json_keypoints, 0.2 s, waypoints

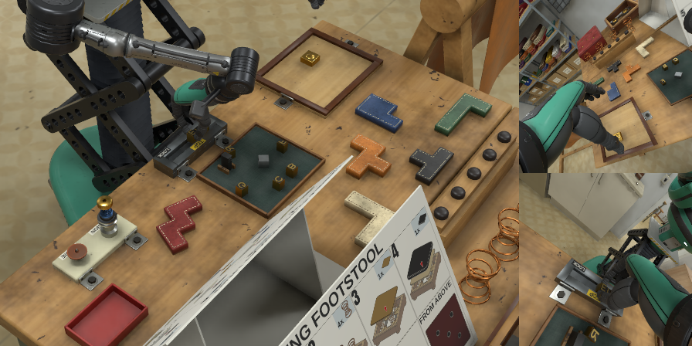R 447 -305 47, -2 1 -100, -100 3 2, 4, tips 15 34 124, 16 61 125, 7 45 63, -10 43 56, -22 42 51. L 495 -47 240, 0 0 -100, -100 0 0, 96, tips 15 12 123, 21 -106 124, 4 -106 125, -13 -107 122, -28 -104 102. Camera 1206 -1244 1175, -38 59 -72, 83 56 2
{"right": {"points": [449.3, -306.0, 166.5, 458.8, -304.9, 46.3, 435.1, -304.2, 46.8], "thumb": [14.9, 34.1, 124.0], "index": [15.6, 61.0, 124.8], "middle": [7.0, 44.6, 62.9], "ring": [-9.9, 43.0, 55.6], "little": [-21.7, 41.6, 50.8]}, "left": {"points": [495.0, -47.4, 359.6, 436.9, -47.4, 239.7, 552.9, -47.3, 239.6], "thumb": [15.1, 12.0, 123.1], "index": [21.1, -105.7, 124.2], "middle": [4.0, -106.2, 125.3], "ring": [-12.5, -106.9, 121.6], "little": [-28.1, -104.4, 102.2]}}

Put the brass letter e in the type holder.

{"right": {"points": [449.6, -304.4, 166.3, 457.3, -303.1, 46.2, 437.3, -302.5, 46.5], "thumb": [16.6, 47.5, 119.7], "index": [17.4, 49.1, 121.1], "middle": [6.9, 44.1, 63.6], "ring": [-10.0, 43.3, 55.4], "little": [-21.3, 41.6, 50.8]}}
